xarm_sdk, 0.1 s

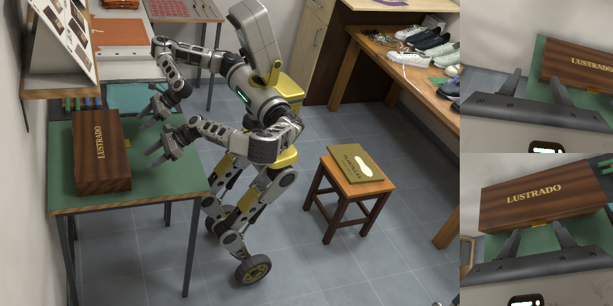R 461 -139 960, 71 -13 -69, -17 -98 0, 66. L 514 96 982, 77 -14 -62, -18 -98 0, 60. Base. Camera 885 1103 1965, -43 -63 -65, -88 46 14
right.set_servo_cartesian([460.9, -138.7, 960.5, 179.9, -46.2, -10.0])
right.set_gripper_position(509)
left.set_servo_cartesian([514.4, 95.9, 981.9, -179.7, -51.4, -10.4])
left.set_gripper_position(463)
base.move(0.0, 0.0, 0.0)

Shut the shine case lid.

finish()
